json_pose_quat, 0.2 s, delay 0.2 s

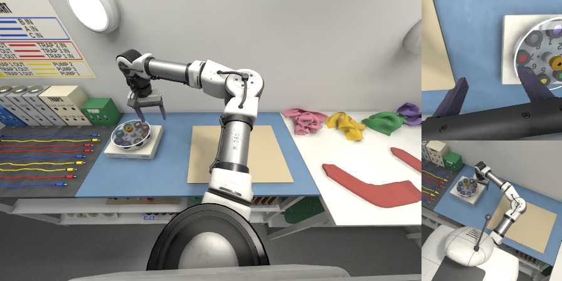R 728 231 192, 0 0 -100, -14 99 0, 80. Base. Head -2 50. Camera 247 -2 599, 64 -2 -76, -3 -100 0
{"arm": {"position": [0.728, 0.231, 0.192], "rotation": [0.001, -0.068, 0.998, 0.000], "gripper": 0.080}, "base": [0.000, 0.000, 0.000], "head": [-0.033, 0.870]}

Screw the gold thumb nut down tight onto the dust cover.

{"arm": {"position": [0.722, 0.180, 0.194], "rotation": [-0.002, -0.068, 0.998, -0.001]}, "head": [-0.032, 0.869]}
